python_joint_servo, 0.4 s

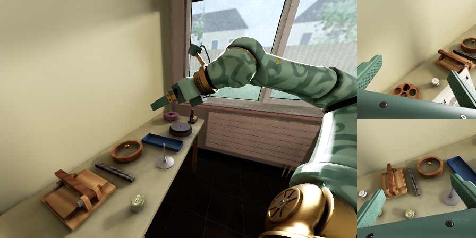R joints 29 110 20 135 -105 65 28, 441 -296 454, 85 19 -50, 22 -98 0, 110. L joints 23 70 54 140 -123 104 -28, 379 365 470, 93 -24 -29, -34 -87 -37, 110. Torso joints 282. Base. Head -44 23. Camera 156 -65 553, 66 -64 -40, -69 -72 0
right.servo_j([0.514, 1.918, 0.342, 2.355, -1.829, 1.130, 0.492])
right.gripper.move(0.110)
left.servo_j([0.397, 1.213, 0.941, 2.435, -2.148, 1.808, -0.482])
left.gripper.move(0.110)
torso.move(0.282)
base.move(0.000, 0.000, 0.000)
head.move(-0.767, 0.410)

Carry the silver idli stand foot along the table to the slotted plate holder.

right.servo_j([0.511, 1.923, 0.347, 2.357, -1.827, 1.128, 0.497])
left.servo_j([0.395, 1.209, 0.946, 2.434, -2.148, 1.812, -0.489])
base.move(0.006, -0.101, -0.122)
